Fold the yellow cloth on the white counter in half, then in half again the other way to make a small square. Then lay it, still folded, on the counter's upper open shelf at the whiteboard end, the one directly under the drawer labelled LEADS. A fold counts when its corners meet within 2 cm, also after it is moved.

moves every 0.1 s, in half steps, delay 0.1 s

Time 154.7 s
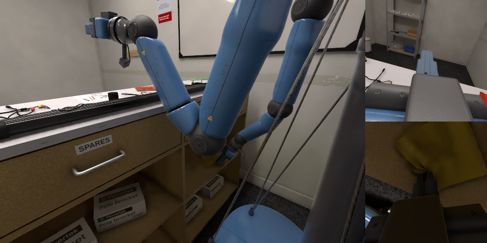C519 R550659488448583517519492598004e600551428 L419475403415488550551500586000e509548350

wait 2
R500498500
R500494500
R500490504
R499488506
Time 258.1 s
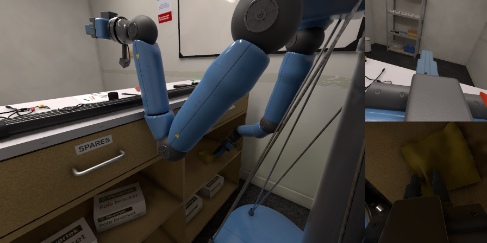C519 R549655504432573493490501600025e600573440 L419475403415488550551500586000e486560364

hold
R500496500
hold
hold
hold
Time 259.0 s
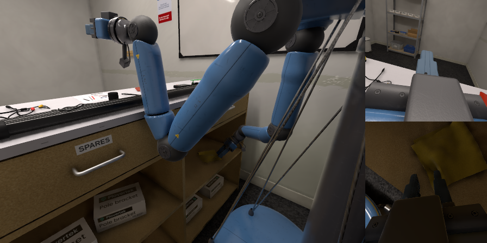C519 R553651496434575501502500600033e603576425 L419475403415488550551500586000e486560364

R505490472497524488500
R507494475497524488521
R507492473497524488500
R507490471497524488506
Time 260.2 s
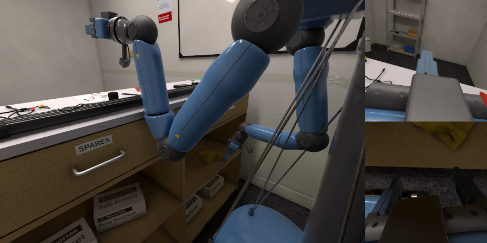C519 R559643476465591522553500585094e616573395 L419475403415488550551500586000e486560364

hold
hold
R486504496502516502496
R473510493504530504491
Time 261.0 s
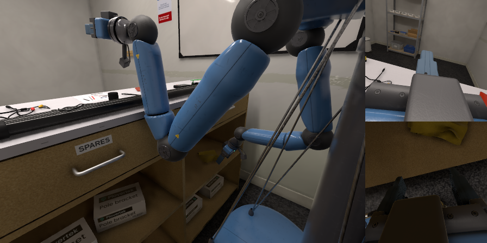C519 R552646474470589535575500566082e622572397 L419475403415488550551500586000e486560364

R466510494506528505500
R467510492506528505496
R469512493506528505500
R471510493506526505500
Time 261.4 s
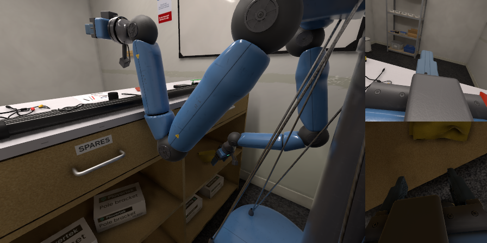C519 R545648473476586545587499549075e624573404 L419475403415488550551500586000e486560364

R482504496504516504500
hold
R500500500
hold
R502498496498500498510
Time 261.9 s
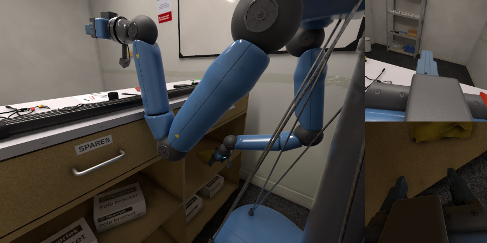C519 R542649472478584549592500540075e622574408 L419475403415488550551500586000e486560364

R518486484492496495500
R536474470485492492519
R542468462481490492500
R538470464483492492500
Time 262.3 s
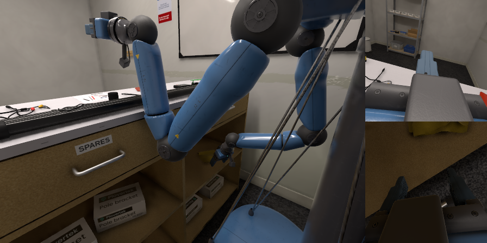C519 R546646469480588543590500543075e625573406 L419475403415488550551500586000e486560364

R524482479490496495500
hold
R500500500
hold
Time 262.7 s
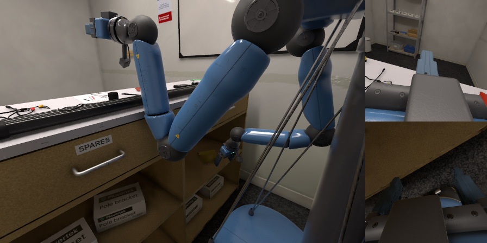C519 R551642463482592535589500546094e629571402 L419475403415488550551500586000e486560364

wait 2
L500500500500500500540
L500500500500500500540
L500500500500500500540
L500498500500500500540
L500498500500500500540
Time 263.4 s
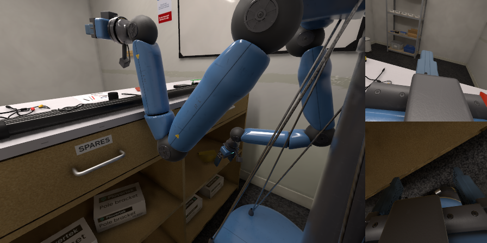C519 R551642463482592535589500546094e629572402 L419475403415488550551500586001e486560364

L500500500500500500540
L500500500500500500540
L500500500500500500540
L500500500500500500535
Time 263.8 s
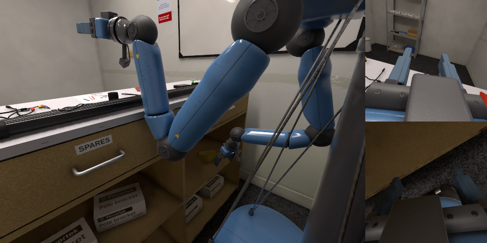C519 R551642463482592535589500546094e629572402 L419475403415488550551500586059e486560364

hold
hold
hold
hold
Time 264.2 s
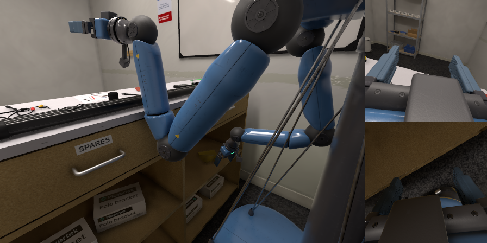C519 R551642463482592535589500546094e629572402 L419475403415488550551500586094e486560364

hold
hold
hold
hold
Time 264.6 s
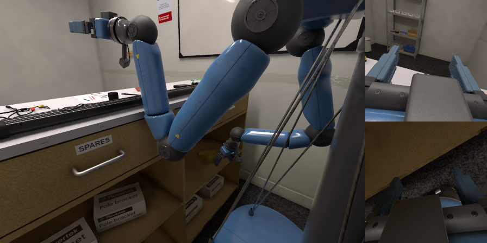C519 R551642463482592535589500546094e629572402 L419475403415488550551500586094e486560364

hold
hold
hold
hold
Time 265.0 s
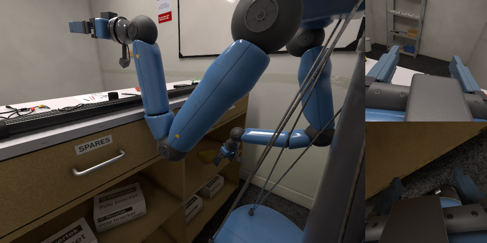C519 R551642463482592535589500546094e629572402 L419475403415488550551500586094e486560364

done
